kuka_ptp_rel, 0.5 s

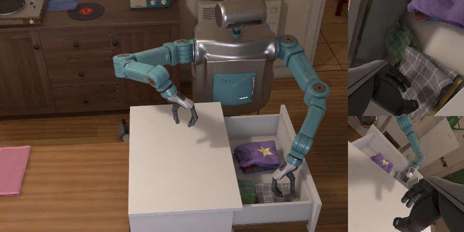R joints 113 63 -81 100 114 -73 -39, 510 -260 338, 17 -4 -98, 27 96 0, 35, tips 15 22 124, 21 72 126, 4 72 125. L joints 89 19 -88 50 93 -54 -69, 687 146 90, 36 26 -90, -6 96 26, 30, tips 15 -25 125, 21 -70 125, 4 -69 125. Torso joints 241. Base. Camera 1958 -341 1600, -76 2 -65, 4 100 -2

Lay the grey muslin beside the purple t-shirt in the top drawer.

R: GRIP(34.9)
L: PTP_REL {A1 1.10, A2 1.17, A3 0.52, A4 1.62, A5 0.05, A6 -1.17, A7 0.65}
L: GRIP(29.9)
